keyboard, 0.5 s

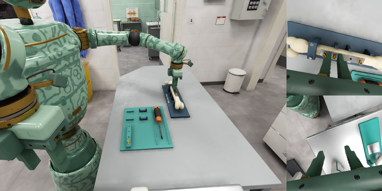R -187 244 153, 0 100 0, 100 0 -9, 51. L 174 424 743, -1 100 0, 3 0 -100, 15. Base. Camera 1345, -2 54 84, 100 3 0

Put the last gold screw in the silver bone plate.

L> a13 r29 s18 e3 z4
